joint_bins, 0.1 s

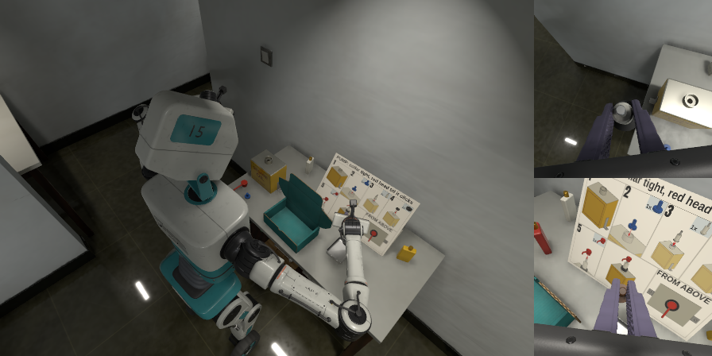R joints 54 79 -64 115 -110 39 -166, 542 -312 196, 65 30 -70, 43 -90 1, 11. L joints 101 68 -75 121 -103 102 -108, 470 345 357, 46 20 -87, 40 -92 0, 29. Torso joints 381. Base. Camera -198 -530 1252, 47 44 -76, 68 -73 0

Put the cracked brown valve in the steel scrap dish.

116 135 123 131 111 111 143 1 128 128 128 128 128 128 128 1 128 128 128 128
